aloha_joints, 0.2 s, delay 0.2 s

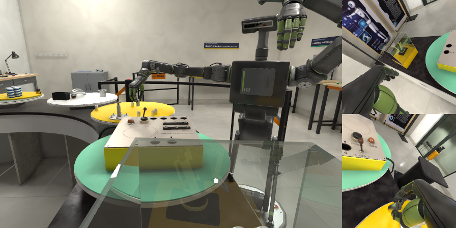R joints 91 110 -82 96 89 -62 2, 328 -628 226, -1 0 -100, 96 -26 -1, 14, tips 15 31 124, 24 60 126, 6 61 125, -11 43 56, -22 42 51. L joints 131 28 -85 86 93 -97 58, 477 95 503, 0 0 -100, -100 0 0, 96, tips 15 12 123, 21 -106 124, 4 -106 125, -13 -107 122, -28 -104 102. Torso joints 378. Base. Camera 1272 104 464, -85 -46 -27, -47 88 0
[2.280, 0.485, -1.478, 1.496, 1.619, -1.698, 1.019, 1.00, 0.015, 0.012, 0.123, 0.021, -0.106, 0.124, 0.004, -0.106, 0.125, -0.013, -0.107, 0.122, -0.028, -0.104, 0.102, 1.595, 1.925, -1.434, 1.683, 1.558, -1.091, 0.027, 0.15, 0.015, 0.031, 0.124, 0.024, 0.060, 0.126, 0.006, 0.061, 0.125, -0.011, 0.043, 0.056, -0.022, 0.042, 0.051, 0.378, 0.000, 0.000, 0.000]

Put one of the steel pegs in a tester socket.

[2.280, 0.484, -1.478, 1.497, 1.619, -1.697, 1.019, 1.00, 0.015, 0.012, 0.123, 0.021, -0.106, 0.124, 0.004, -0.106, 0.125, -0.013, -0.107, 0.122, -0.028, -0.104, 0.102, 1.571, 1.847, -1.389, 1.865, 1.591, -1.103, 0.051, 0.00, 0.016, 0.043, 0.120, 0.023, 0.054, 0.123, 0.006, 0.056, 0.123, -0.010, 0.042, 0.056, -0.021, 0.041, 0.051, 0.378, 0.000, 0.000, 0.000]
